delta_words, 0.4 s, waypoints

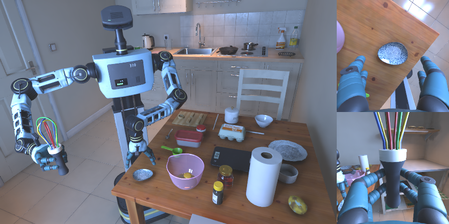R -453 507 644, 87 0 -49, -49 0 -87, 21, tips 19 -19 130, 19 19 130, -19 19 130, -19 -18 130. L -182 688 826, 0 100 1, -100 0 -10, 112, tips 19 66 131, 19 -65 131, -19 -66 131, -19 66 131. Base. Camera 788, -3 45 89, 100 7 0

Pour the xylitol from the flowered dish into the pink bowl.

R right 0 tipaway 0 close 15t500528486i500456467m501456468r500543469 L right 1 down 36 tipnear 1i500500500m500501500r500500500 B500500500
